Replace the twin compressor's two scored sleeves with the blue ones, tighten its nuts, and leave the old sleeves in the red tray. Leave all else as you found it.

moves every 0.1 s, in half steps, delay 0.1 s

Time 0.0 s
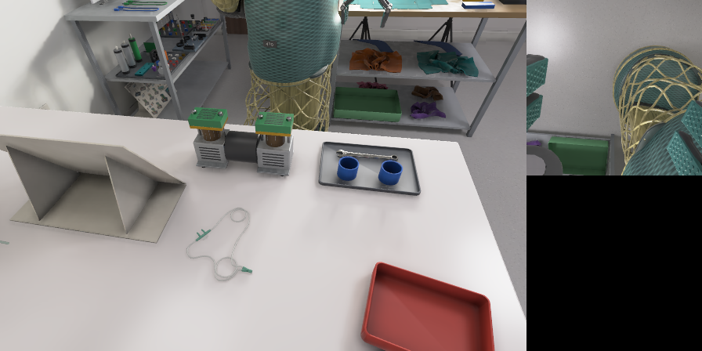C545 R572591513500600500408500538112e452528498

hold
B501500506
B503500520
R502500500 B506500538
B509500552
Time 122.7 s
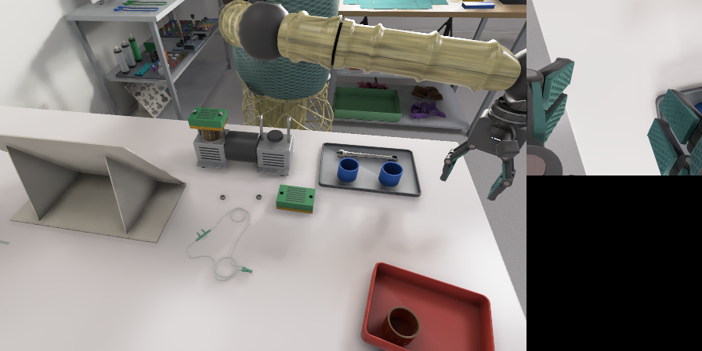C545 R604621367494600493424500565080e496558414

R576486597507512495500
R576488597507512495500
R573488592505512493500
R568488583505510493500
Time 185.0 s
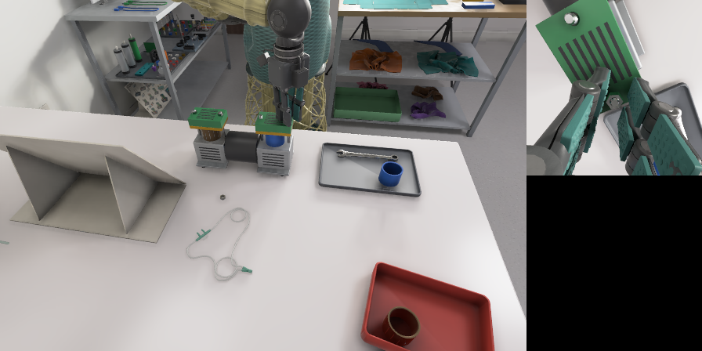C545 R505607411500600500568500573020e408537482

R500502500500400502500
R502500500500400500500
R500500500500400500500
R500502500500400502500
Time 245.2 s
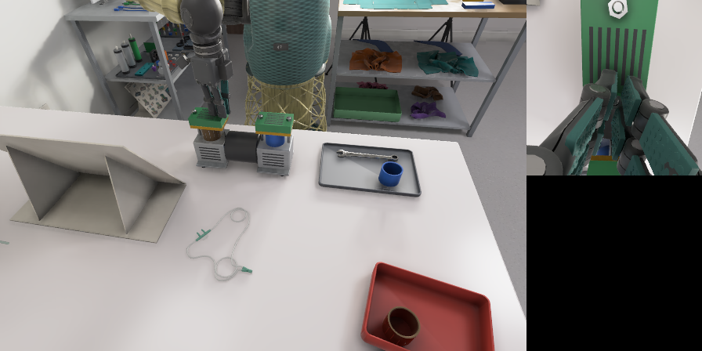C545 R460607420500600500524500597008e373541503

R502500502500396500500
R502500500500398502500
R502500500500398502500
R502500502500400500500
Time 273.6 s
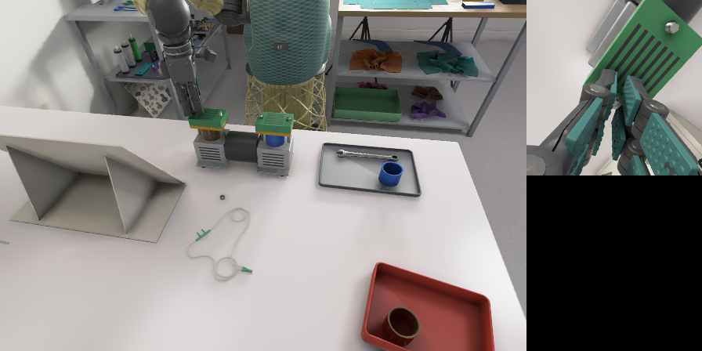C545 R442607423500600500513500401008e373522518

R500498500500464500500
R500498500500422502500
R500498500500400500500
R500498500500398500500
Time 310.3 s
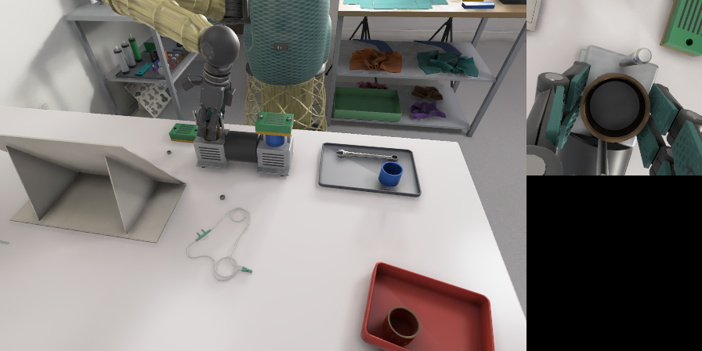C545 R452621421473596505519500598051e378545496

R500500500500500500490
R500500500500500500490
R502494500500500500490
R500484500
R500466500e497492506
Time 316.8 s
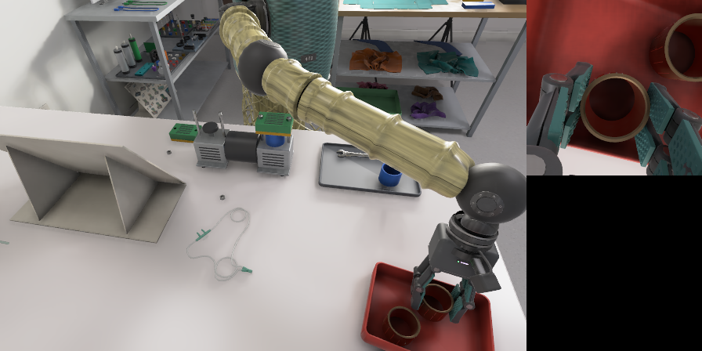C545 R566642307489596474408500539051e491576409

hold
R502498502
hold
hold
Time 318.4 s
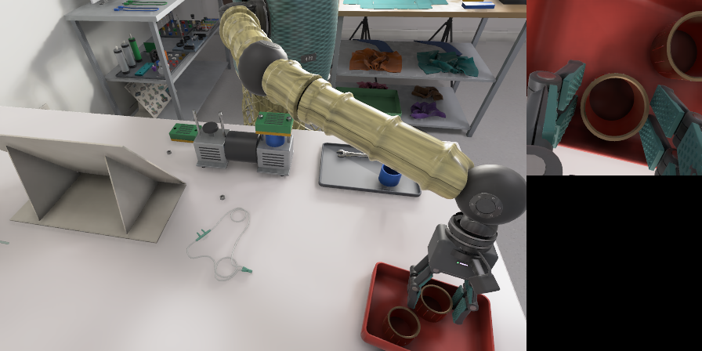C545 R566638307489596474408500539066e490573410

R536450540504506499500
R557470562504508499500
R571482578505510497500
R578486585507512497500
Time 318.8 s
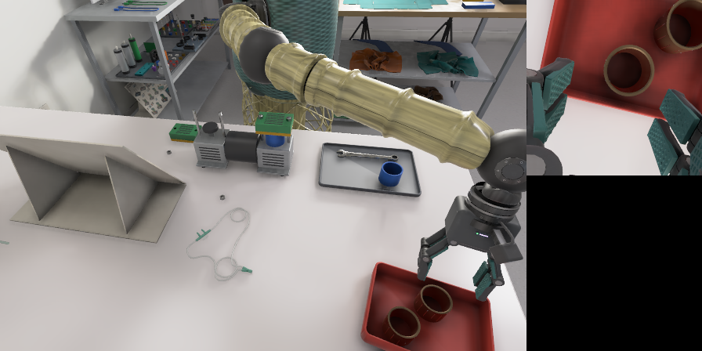C545 R576630317489597477410500543080e493567411

R578486585509512497500
R579490587509512497500
R578488585507512497500
R576488585507510495500
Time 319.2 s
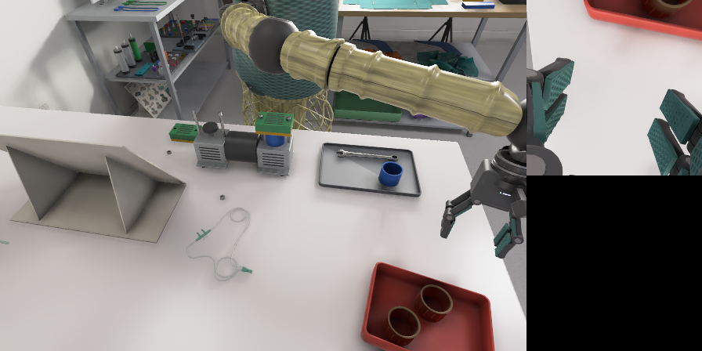C545 R593627336490598483414500551080e500564413

R578488587507510495500
R578488585507512495500
R580488585507512495500
R578488585507510497500
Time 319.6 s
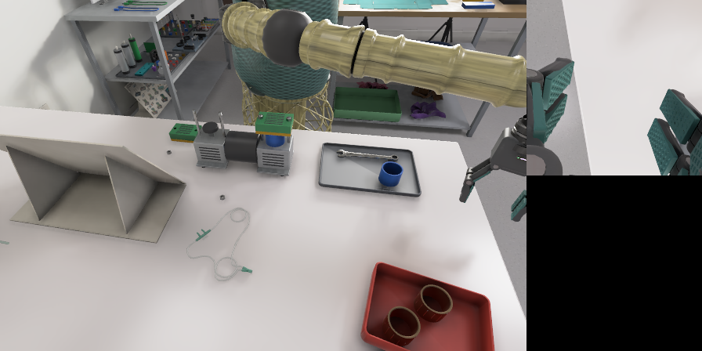C545 R610624355492599488419500558080e509562417

R576488585507510497500
R576488585505512495500
R576488585505512495500
R578486585507510495500
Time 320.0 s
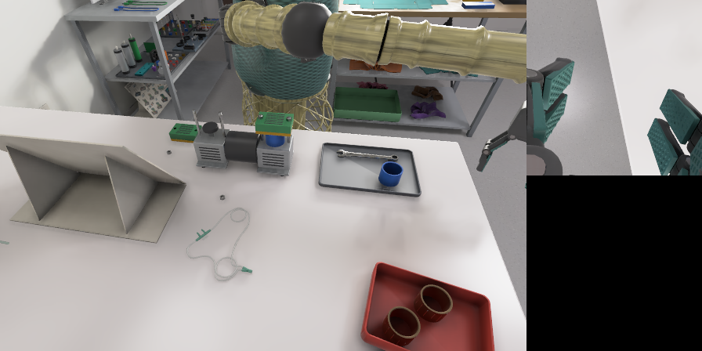C545 R627621373494599492424500565080e519560421

R578486585507510495500
R576488585505510495500
R576488585505512495500
R574488582505512495500
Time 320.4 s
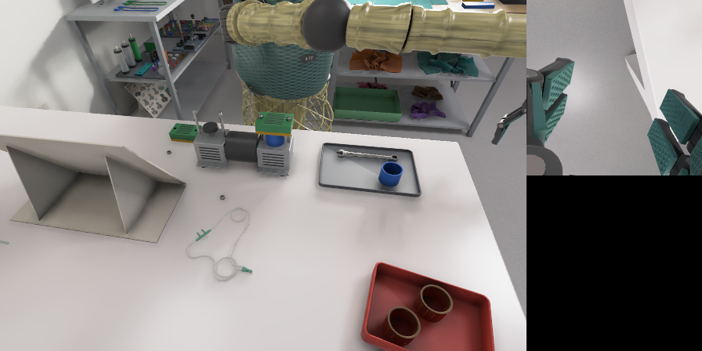C545 R644619392497600497430500571080e532560428

R568490573505508495500
R548492554503506496500
R529496535503504496500
R514496516
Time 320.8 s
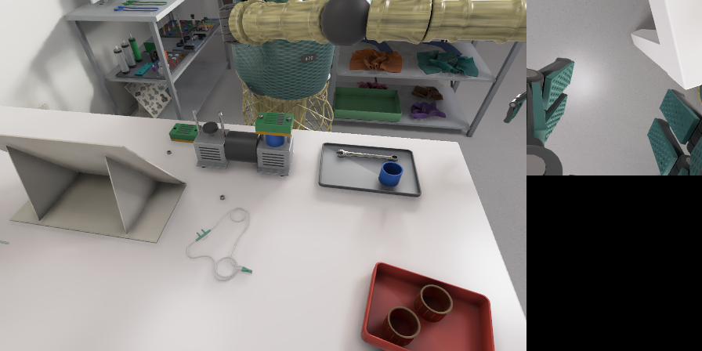C545 R657617406499600499434500575080e540560433

hold
hold
hold
B499500496
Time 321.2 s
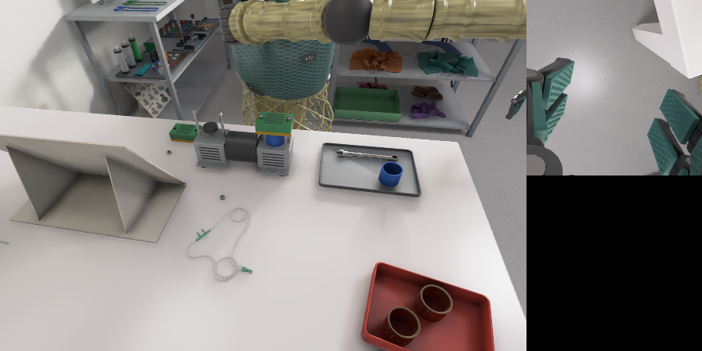C545 R658616407500600500435500576080e540560433

B493500485
B485500471
R494496499 B478501460
B472501451
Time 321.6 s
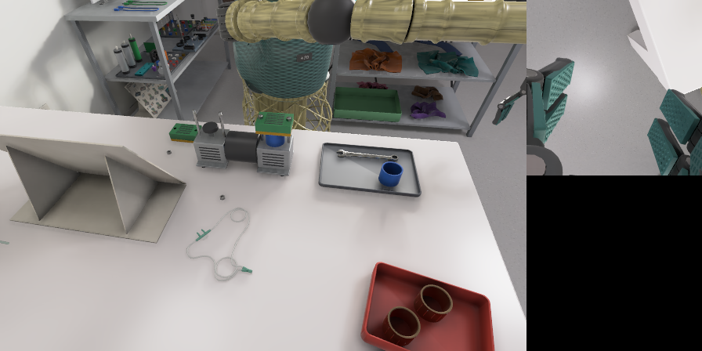C545 R639616399500600500443500582080e524560437

R498500500500502500500 B468501446
B466501441
R498498500 B466501439
B468501442
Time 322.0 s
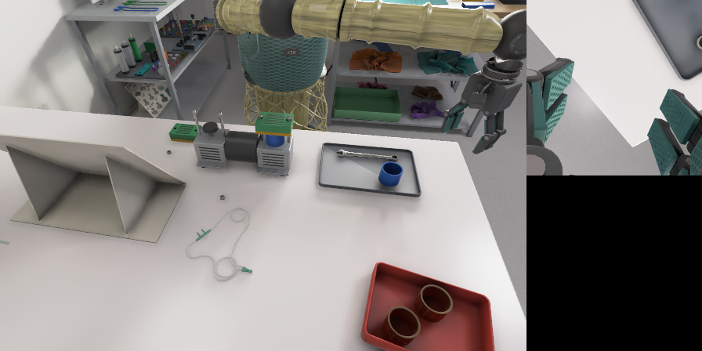C545 R600616393500600500460500592080e495560452

B472501448
B477500459
R504500501 B484500473
R506502501 B493499486
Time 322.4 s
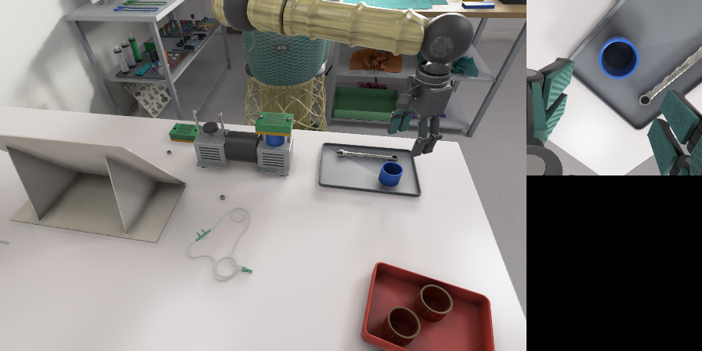C545 R574616393500600500473500596080e478560466

R506502499
hold
hold
hold
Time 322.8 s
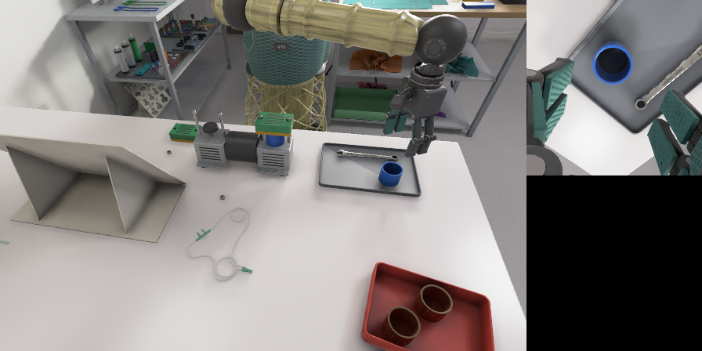C545 R574616393500600500473500596080e478560466

hold
hold
hold
hold
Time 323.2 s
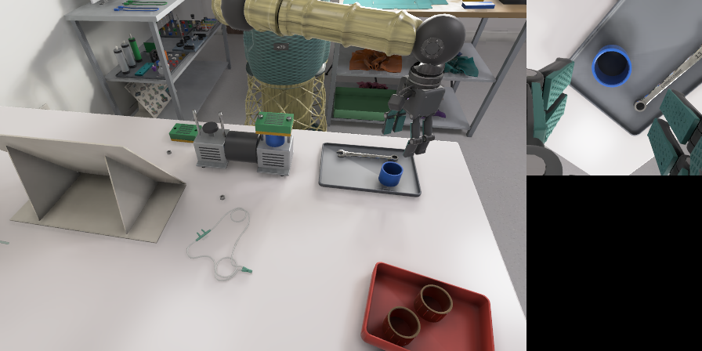C545 R573616393500600500474500596080e478560466

hold
R498522498500500500492 B500500500
R497544495
R495554493
R497554495
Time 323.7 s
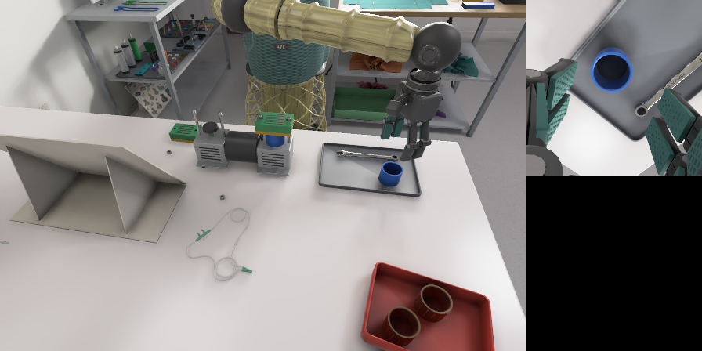C545 R572623392500600500474500596072e477564465

R496552497
R497550495
R496542497
R500534500
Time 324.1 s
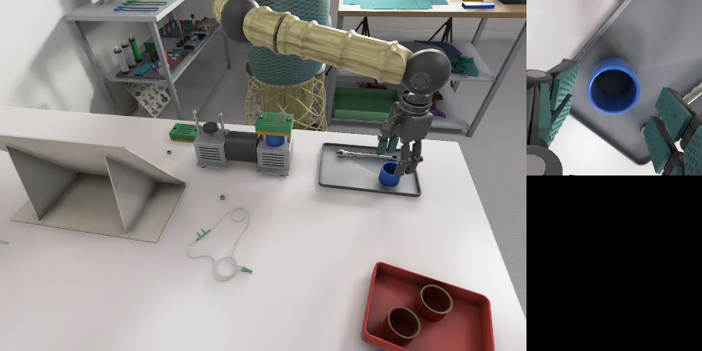C545 R572634391500600500474500596072e476570464

R500526500
R500522500
R500516500
R500512500
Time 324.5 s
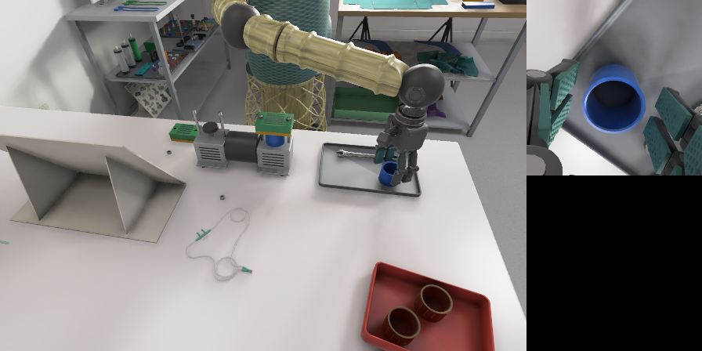C545 R572640391500600500474500596072e476572464

hold
hold
hold
R500498500500500500460
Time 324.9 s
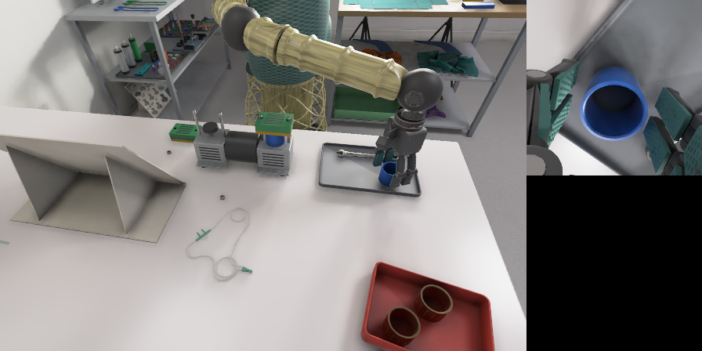C545 R572641391500600500474500596072e476573464

R500500500500500500460
R500500502500500500460
R500500502500500500460
R500500500500500500490
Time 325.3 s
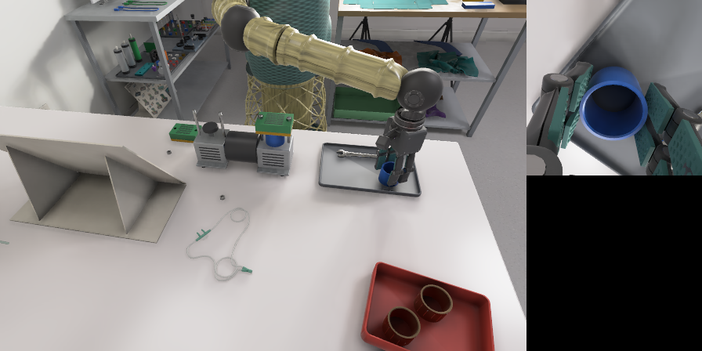C545 R572641391500600500474500596050e476573463

R500500500500500500490
R496488501500500500490
R490466502
R468442509500504500500
R436430518500508500500
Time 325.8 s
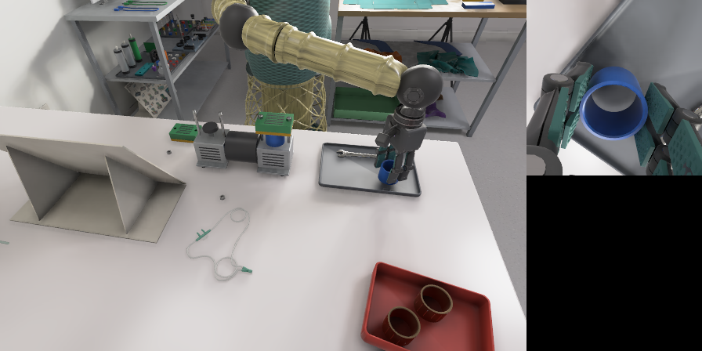C545 R570636392500600500474500597050e472568464

R412426521500512500500
R405424524502512498500
R407424524504512501500
R407426524502512500500
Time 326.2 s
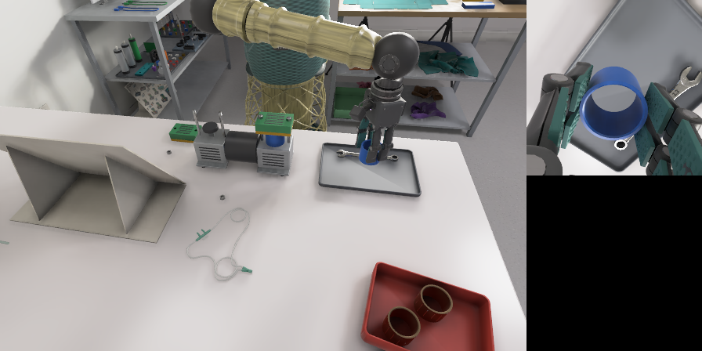C545 R551620396501600499482501598050e450556466

R407426524502512500500
R407424524502512500500
R405430524502512500500
R401444525502512500500
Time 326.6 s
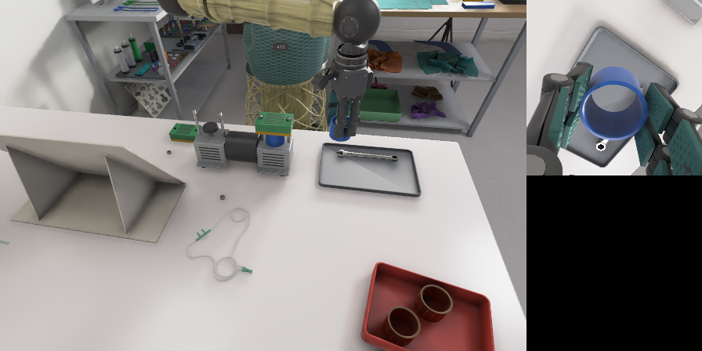C545 R531604401500600499491501600050e429546471

R395464526502512500500
R388484529502512500500
R384496530502512500500
R382500530502512500500
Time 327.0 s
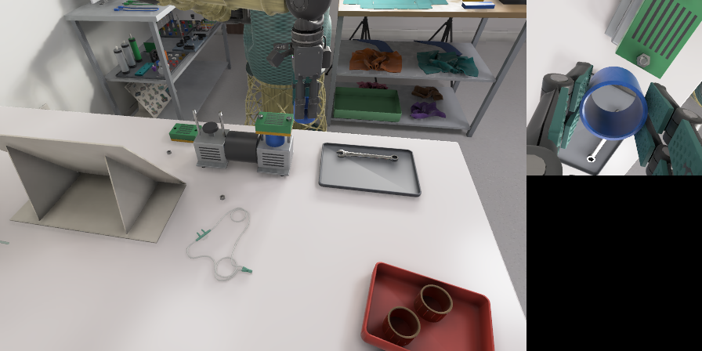C545 R508598407501600499500501600050e407543480

R382500530502512500500
R382498528502512500500
R382498528502512500500
R382500530502512500500
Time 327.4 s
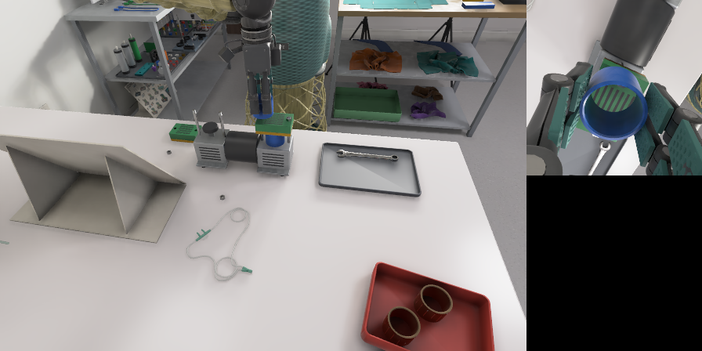C545 R482597414501600499509501600050e386543492

R384500530502512502500
R388500529502512502500
R409500524502510500500e438516549
R439500515502506500500
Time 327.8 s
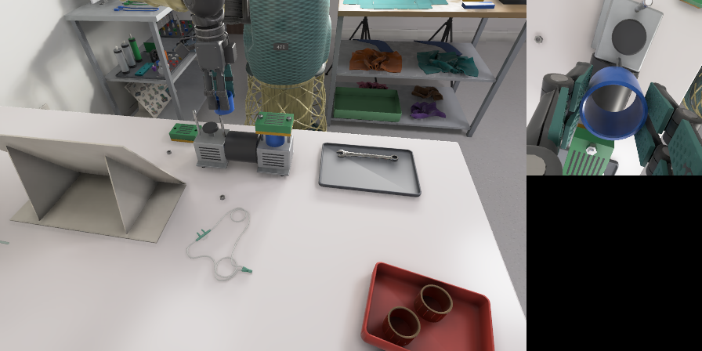C545 R458598420500600499517500598050e369545505

R467500507
hold
R498498502
R500500500
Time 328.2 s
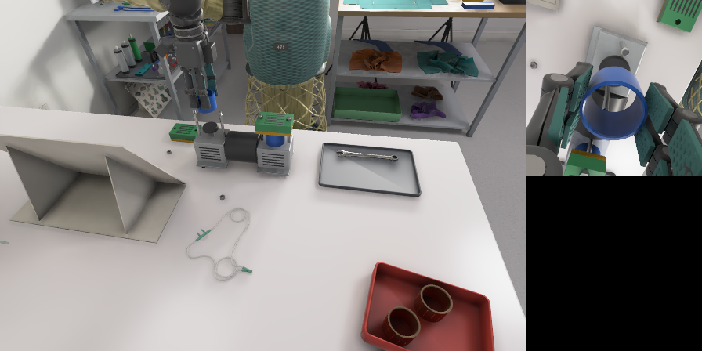C545 R452598422500600500519500598050e366546507

hold
hold
hold
R498518500
R496538499
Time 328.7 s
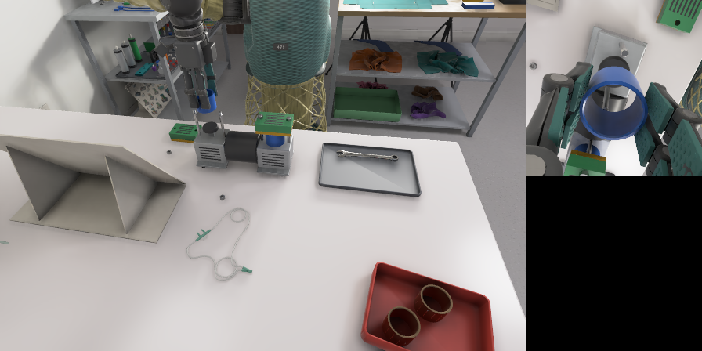C545 R451598422500600500519500598050e366547507

R498560500
R500568500
R500556502
R500538500
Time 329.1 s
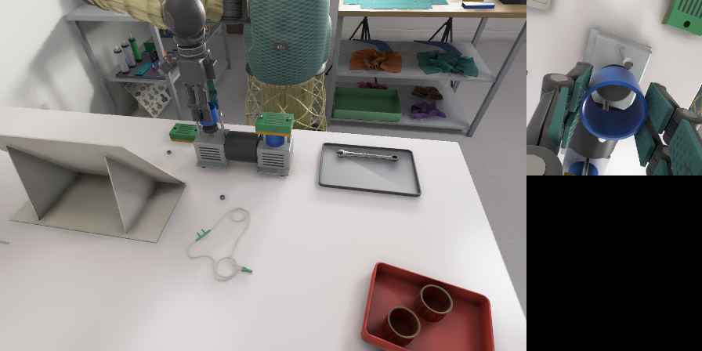C545 R451611421500600501519499598050e365552506

R502528500
R502526500
R500518502
R500510502
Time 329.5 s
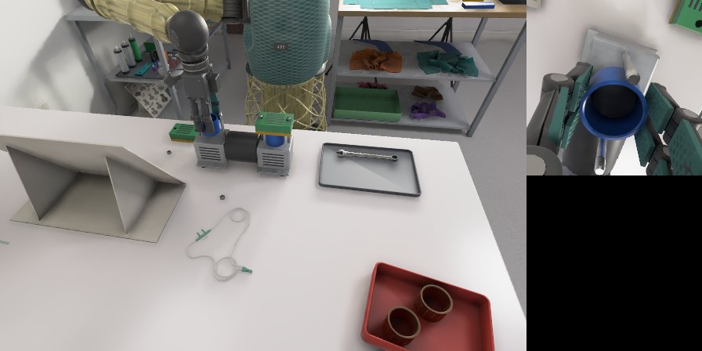C545 R451618421500600500519500598050e364554505

R502510500
R502514500
R500512500
R500508500
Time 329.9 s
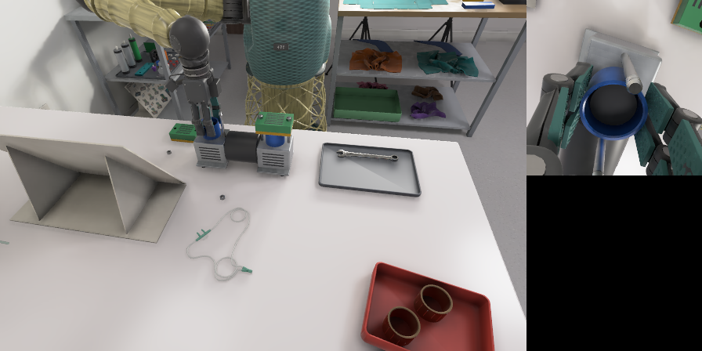C545 R451620422500600500519500598050e364555505

hold
hold
R500504500500500500524
hold
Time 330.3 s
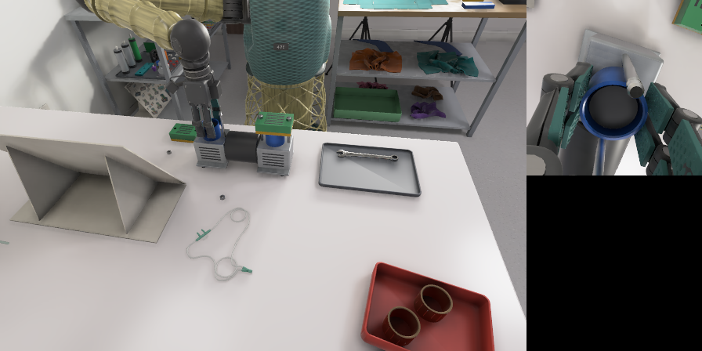C545 R451621422500600500519500598050e364555505

hold
hold
R502482500e498500502
R502458500e502490502
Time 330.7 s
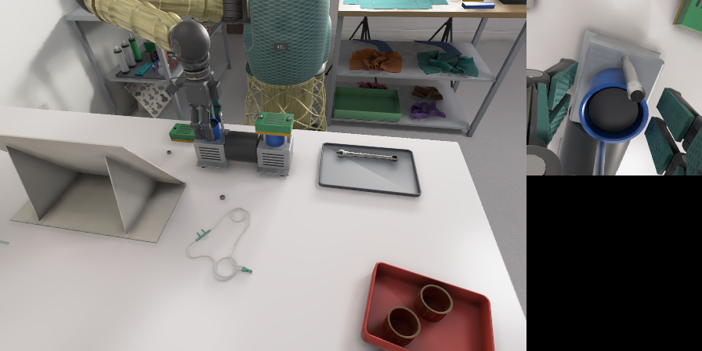C545 R451621422500600500519500598074e364555505

R502436500e503478507
R502420500
R490424513500502500506
R466446533
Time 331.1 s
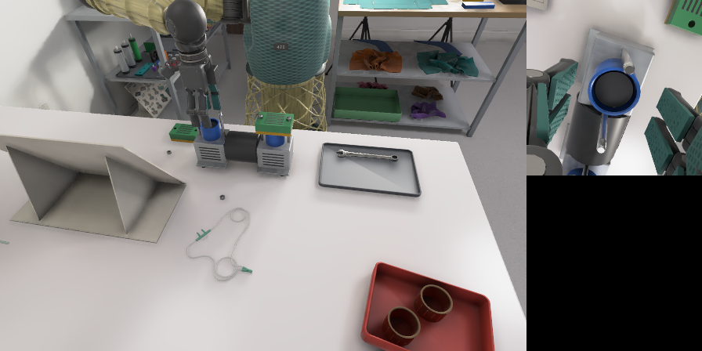C545 R451606422500600500519500598075e364549508

R443470556
R426488573
R423506577
R428522574502502500500
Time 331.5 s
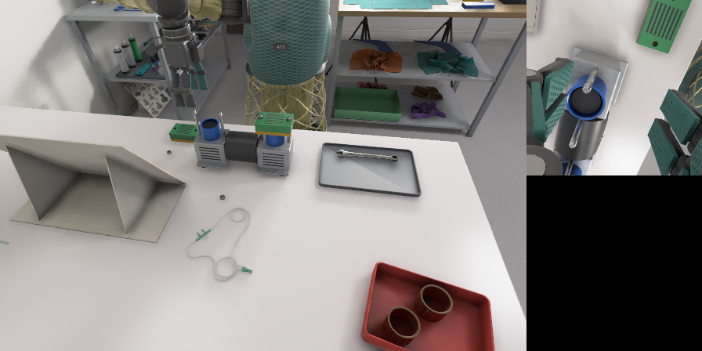C545 R437601435500600499520501598080e351550524

R440550559e448540563
R459584540e462550539
R474606526e472550524
R481608519e477546519
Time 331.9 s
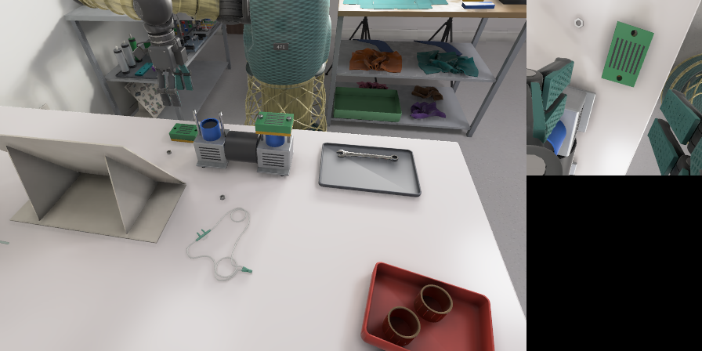C545 R426614446500600500521500598080e342560534

R485590516500502500500
R493560509
R497534504
hold
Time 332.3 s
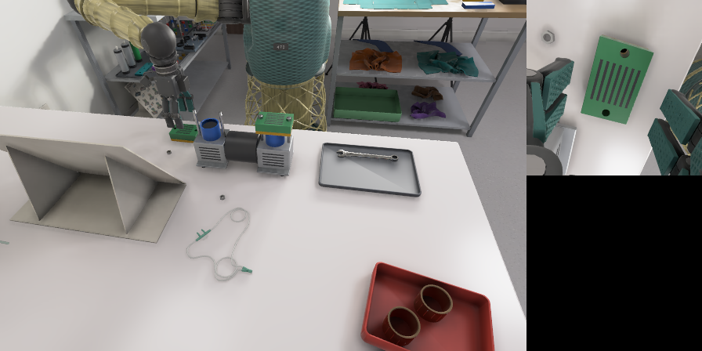C545 R423632449500600500522500598080e340566536

hold
hold
R500500500
R500512500500500500496
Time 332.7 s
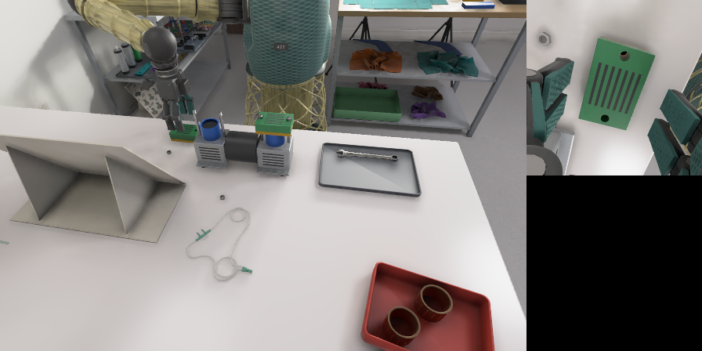C545 R423632449500600500522500598080e339566536

R502534500
R502546500
R502542500500498500500
R502530500
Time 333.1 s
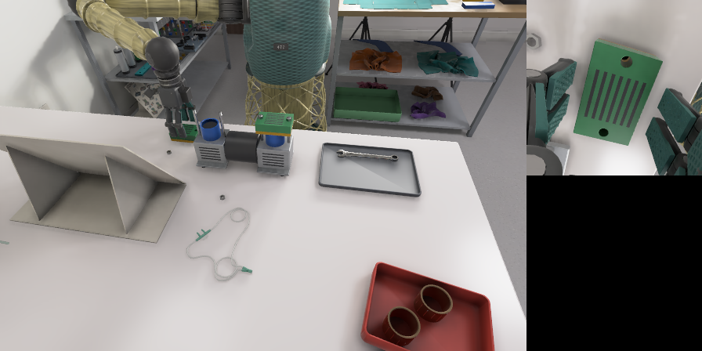C545 R423641449500600500521500598076e339568535

R502524502
R500520500
R500516500
R500510500
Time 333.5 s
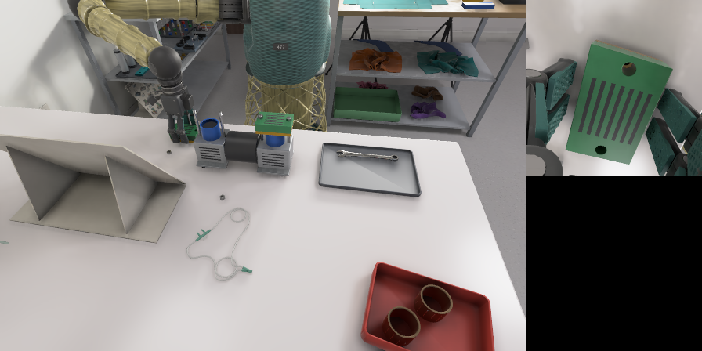C545 R423646449500600500521500598076e339570534

hold
hold
R502498500
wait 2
R500500500500500500460
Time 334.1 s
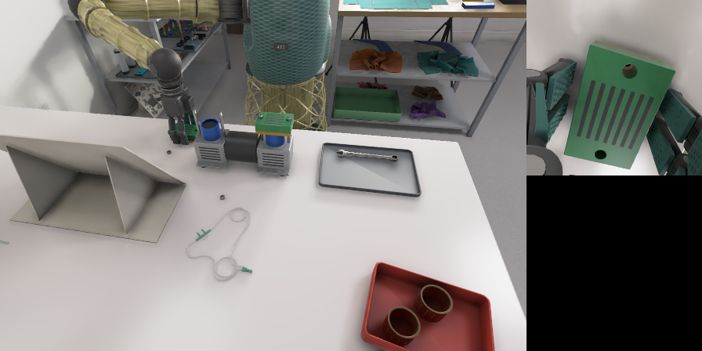C545 R423646449500600500521500598076e339570534

R500500500500500500460
R502500500500500502460
R502498500500500502460
R502498500500500500490
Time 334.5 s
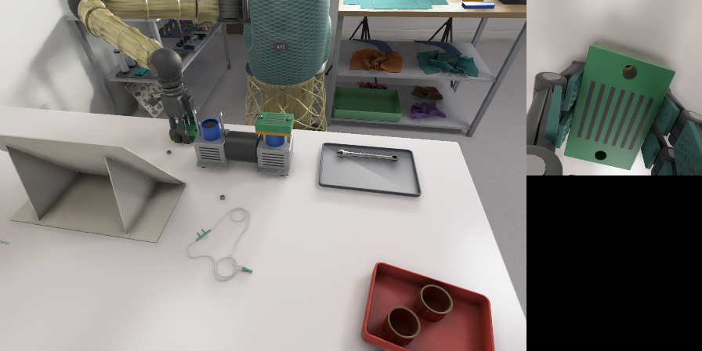C545 R423646449500600500521500598057e340570534

R500488500500500500490
R500470500500500500490e500500502
R502438498
R505412497
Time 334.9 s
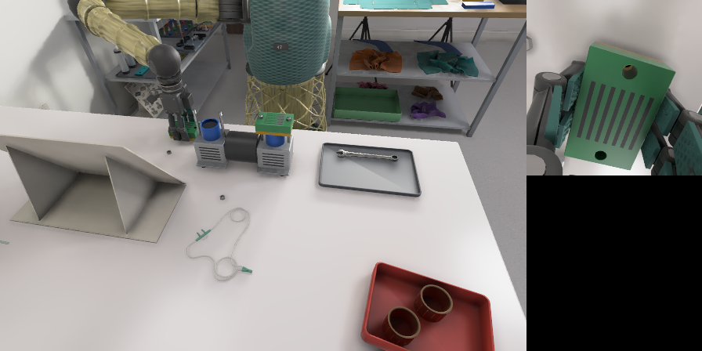C545 R423640449500600500521500598057e339569535

R509396493
R514390490
R517390482
R522394477e524458477
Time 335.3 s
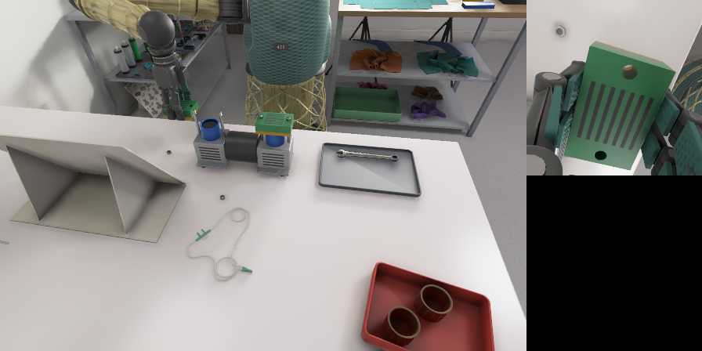C545 R425617447500600500521500598057e342559534

R531406470
R538424461500498500500
R553452446
R565480431
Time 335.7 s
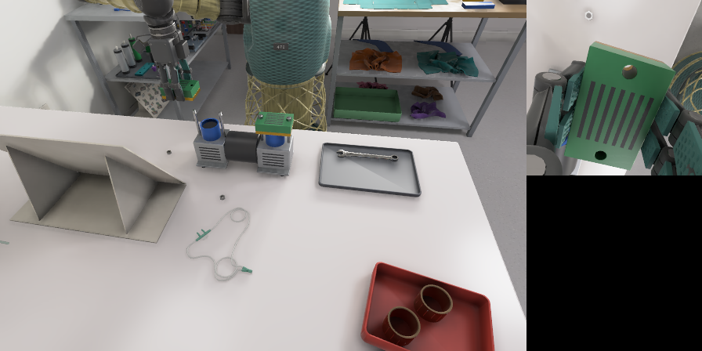C545 R434600438501600501520499598057e350551524

R570496428
R563498433
R546496453
R529498470e525502471
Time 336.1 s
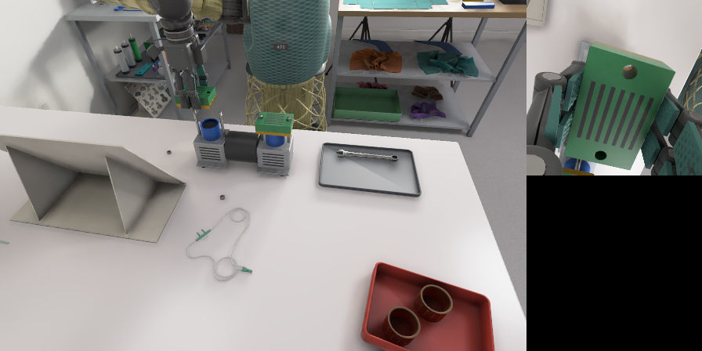C545 R447600424500600501520499598057e363547510

R512498488
R505500497
hold
hold
